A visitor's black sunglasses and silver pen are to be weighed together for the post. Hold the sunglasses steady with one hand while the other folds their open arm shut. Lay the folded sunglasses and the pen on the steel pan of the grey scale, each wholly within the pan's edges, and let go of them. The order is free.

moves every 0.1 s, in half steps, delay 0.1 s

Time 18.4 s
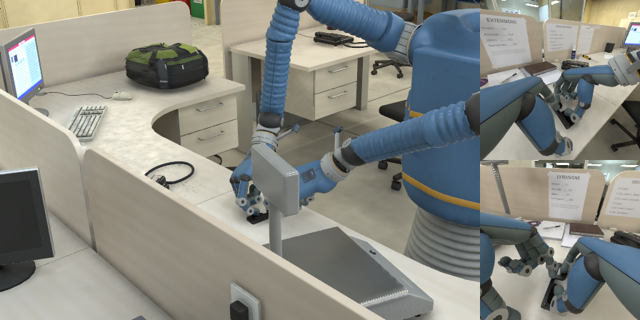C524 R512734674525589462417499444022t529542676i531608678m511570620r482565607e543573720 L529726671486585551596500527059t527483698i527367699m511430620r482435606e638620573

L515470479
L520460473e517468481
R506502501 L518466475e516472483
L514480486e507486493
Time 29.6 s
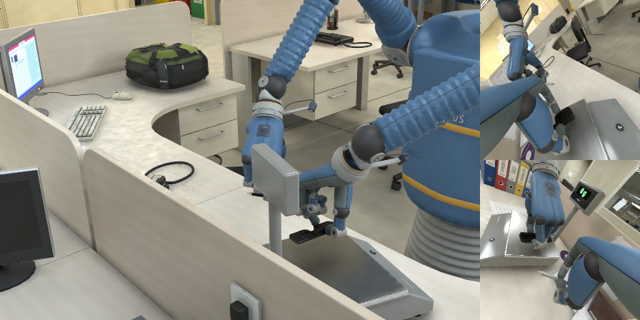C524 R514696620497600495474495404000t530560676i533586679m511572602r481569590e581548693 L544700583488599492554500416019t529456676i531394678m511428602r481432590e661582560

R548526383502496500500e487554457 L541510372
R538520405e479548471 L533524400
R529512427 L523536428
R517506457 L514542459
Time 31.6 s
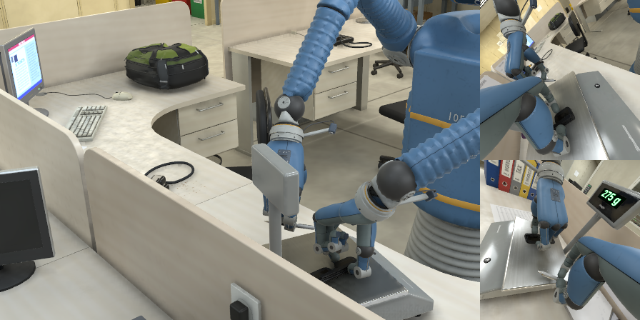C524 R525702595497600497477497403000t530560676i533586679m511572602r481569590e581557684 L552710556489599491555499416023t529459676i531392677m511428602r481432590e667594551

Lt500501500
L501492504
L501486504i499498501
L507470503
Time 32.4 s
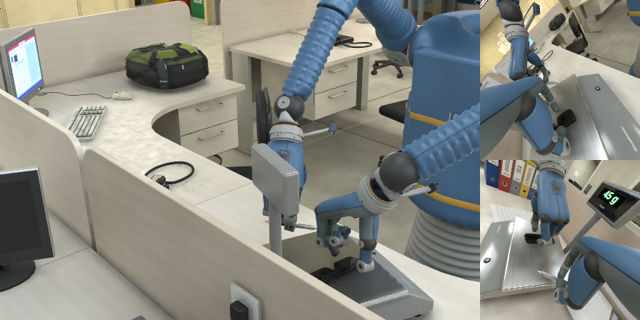C524 R525702595497600498477497403000t530560676i533586679m511572602r481569590e581557684 L554704556489599491555499416027t529462676i530388678m511430606r481433594e670589551

R546490442504496499500e518526463 L613422486m500500509r501501508
R556492428504496501500e529530453 L621436487m500501507r500501507
R559498424504496501500e530536449 L617448488
R552508433502496502500e519540454 L603460488m500500502
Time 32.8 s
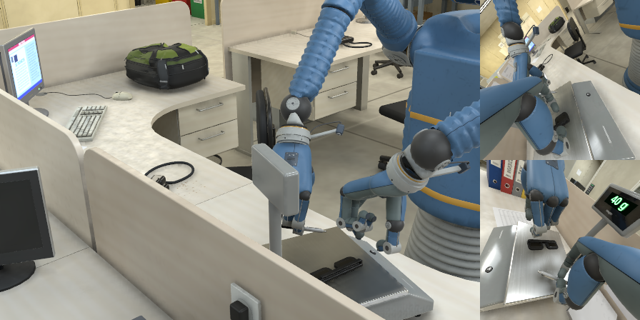C524 R530701587498600500479499402000t530560676i533586679m511572601r481569590e584558681 L569692554487599490555499417027t529461676i530388678m511430618r482435605e687577547

R539518451502496502500e499542468 L584468491
R524526470 L558478495
R512532486 L534488499
R504530497 L514494502
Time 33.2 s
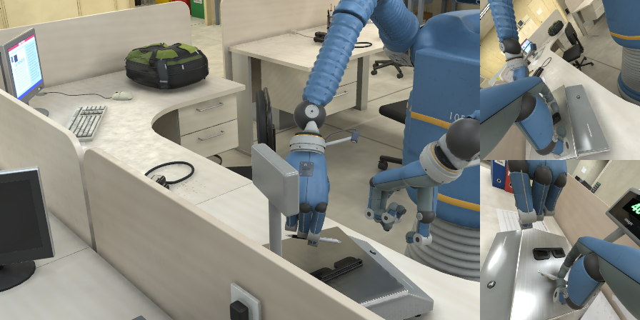C524 R538704578497600503481502402000t530560676i533586679m511572601r481569590e587562675 L584686552487599491555499416027t529461676i530388678m511430620r482435606e701572545

R500524502
R501516504
Rt502511496
hold
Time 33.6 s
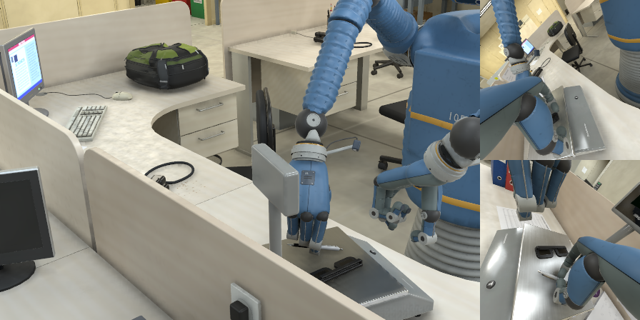C524 R538708577497600502481502402000t529560676i533586679m511572601r481569590e583565676 L586686552489599491555499416027t529461676i530388678m511430620r482435606e702571545

R503500504
hold
hold
hold
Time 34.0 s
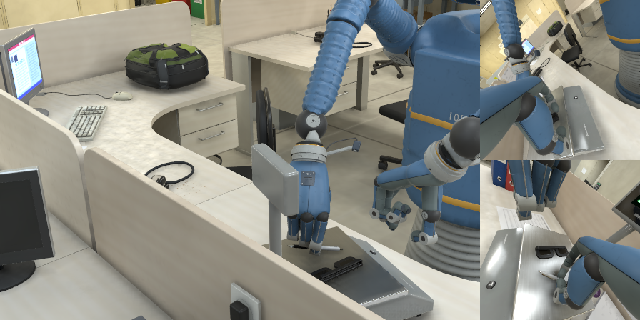C524 R538709577498600502481501402000t529560676i533586679m511572601r481569590e582565676 L586686552489599491555499416027t529461676i530388678m511430620r482435606e702571545

hold
L501496504
L499494506
hold
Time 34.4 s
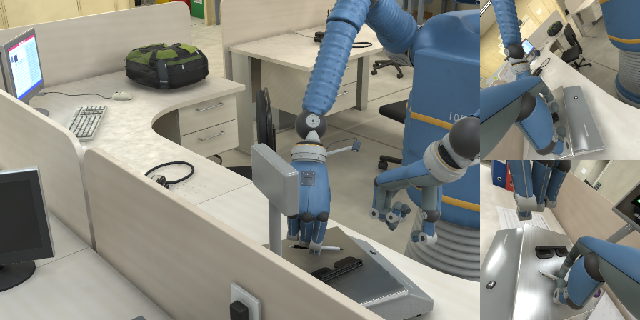C524 R538709577498600502481501402000t529560676i533586679m511572601r481569590e582565676 L586686552489599491555499416027t529461676i530388678m511430620r482435606e701571545

hold
hold
hold
Rt501507498i502490495
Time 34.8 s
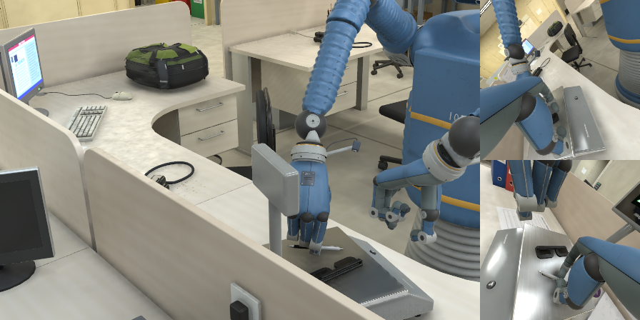C524 R538709577498600502481501402000t529560676i533586679m511572601r481569590e582565676 L585686552489599491555499416027t529461676i530388678m511430620r482435606e701571545

Rt500502500i500498499
Rt500499500i500501500
Rt500497500i500503500
Rt500496499i499504499
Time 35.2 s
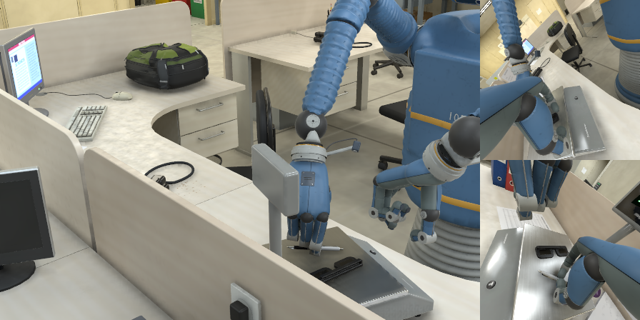C524 R538709577498600502481501402000t529560676i533587679m511572601r481569590e582565676 L585686552489599491555499416027t529461676i530388678m511430620r482435606e701571545

Rt500494500i499507500m500499502r500499502
Rt500497500i499507500m500499508r500498507
Rm500497512r500498508
Rm500498512r500499509
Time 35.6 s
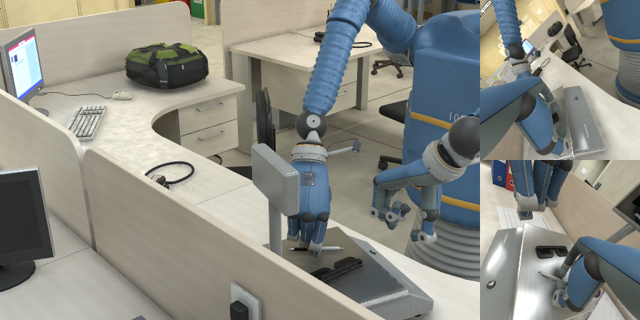C524 R538709577497600502481501402002t529554676i532594679m511571604r481567593e582565676 L585686552489599491555499416027t529461676i530388678m511430620r482435606e701571545

Rm500500509r501499508
R501494504r501498507
R501488504m499500504
R501476506m499500503r500499502
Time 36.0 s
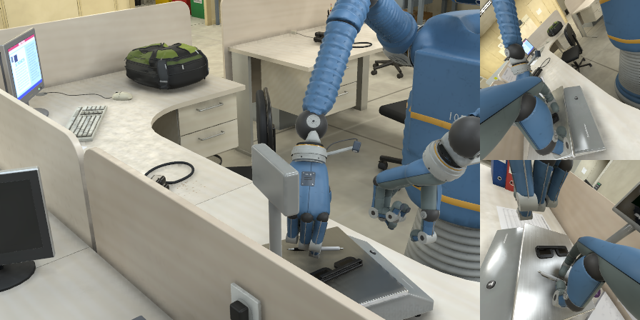C524 R538709577497600502481501402003t529554676i532596679m511570617r482565604e582565676 L585686552489599491555499416027t529461676i530388678m511430620r482435606e701571545

R504458512
R510442523r500500501
R519430546 L501496504
R529428568500500498500
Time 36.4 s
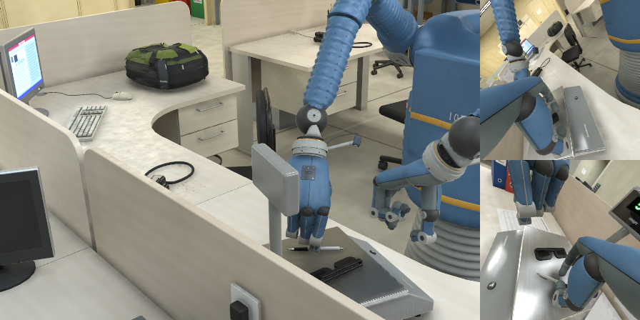C524 R538704578497600502481501402003t529554676i532596679m510570619r482564606e584562678 L585686552489599491555499416027t529461676i530388678m511430620r482435606e701571545

R536432587e511432557
R542442597
R545452604
R547460604
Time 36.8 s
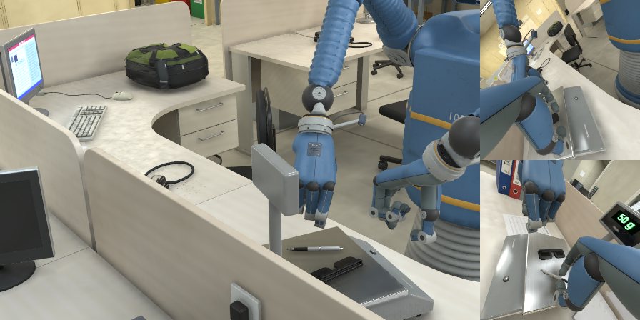C524 R543693589496600501481500402003t529554676i532596679m510570619r482564607e584549690 L585686552489599491555499416027t529461676i530388678m511430620r482435606e701571545

R545468602
R541474593
R534482576
R525488557
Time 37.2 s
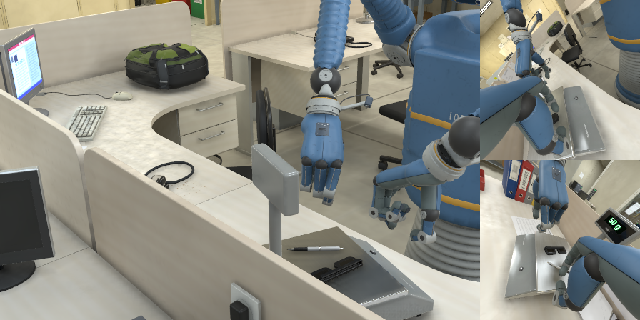C524 R550687604496600500480499402003t529554676i532596679m510570619r482564607e578540708 L585686552489599491555499416027t529461676i530388678m511430620r482435606e701571545

R518496536
hold
hold
hold
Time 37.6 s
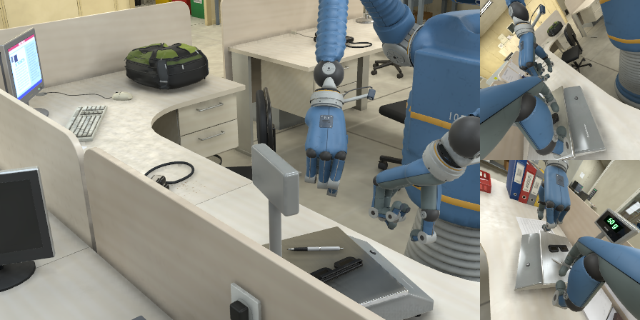C524 R554685611497600500481500402003t529554676i532596679m510570619r482564607e578537715 L585686552489599491555499416027t529461676i530388678m511430620r482435606e701571545

hold
hold
hold
R499498504
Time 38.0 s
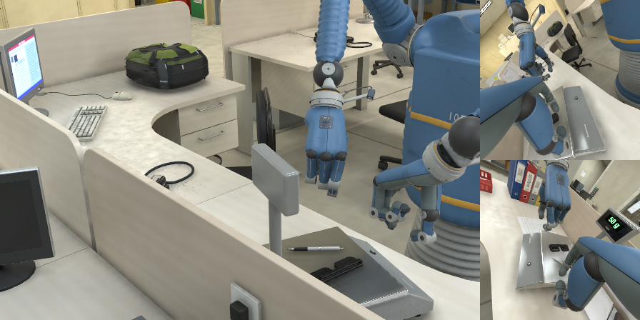C524 R554686611498600502481501402003t529554676i532596679m510570619r482564607e579537713 L585686552489599491555499416027t529461676i530388678m511430620r482435606e701571545

R497500507
R497500509
hold
hold
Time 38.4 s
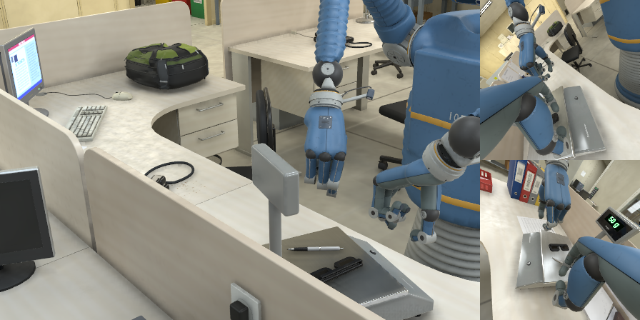C524 R553686612498600502481501402003t529554676i532596679m510570619r482564607e579537713 L585686552489599491555499416027t529461676i530388678m511430620r482435606e701571545

R501498504
hold
hold
hold
hold
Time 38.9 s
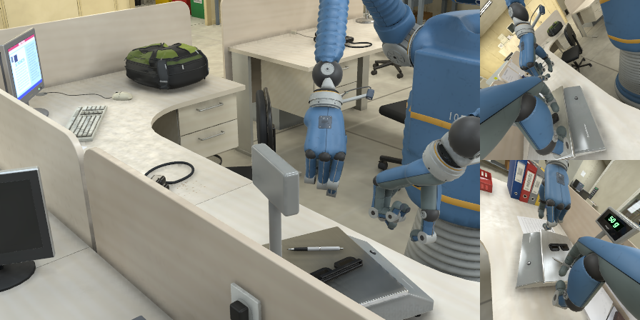C524 R553686612498600502481501402003t529554676i532596679m510570619r482564607e579537714 L585686552489599491555499416027t529461676i530388678m511430620r482435606e701571545

hold
hold
hold
hold
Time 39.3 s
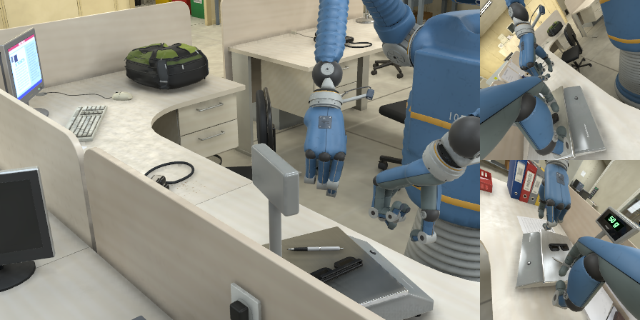C524 R553686612498600502481501402003t529554676i532596679m510570619r482564607e579537713 L585686552489599491555499416027t529461676i530388678m511430620r482435606e701571545

hold
hold
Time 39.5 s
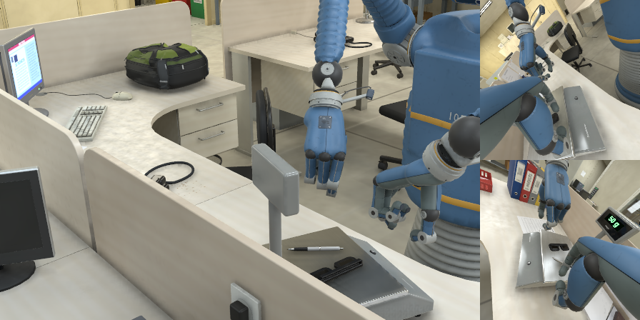C524 R553686612498600502481501402003t529554676i532596679m510570619r482564607e579537713 L585686552489599491555499416027t529461676i530388678m511430620r482435606e701571545

Ri501499499
hold
hold
Ri499500500
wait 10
Ri501500500
hold
hold
Ri499500500
done
